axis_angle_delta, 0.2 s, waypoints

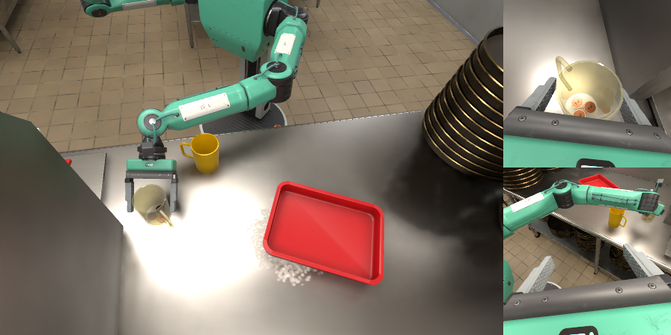R 482 -45 321, 14 84 -52, 99 -9 12, 110. L 922 327 67, 68 47 -57, 57 -82 0, 94. Camera 1052 672 710, -49 -27 -83, -55 83 5

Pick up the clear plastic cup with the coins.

right position: 0.0 0.0 0.0; rotation: -0.88 0.39 0.28 0.1
left position: 0.0 0.1 0.0; gripper: 9.0
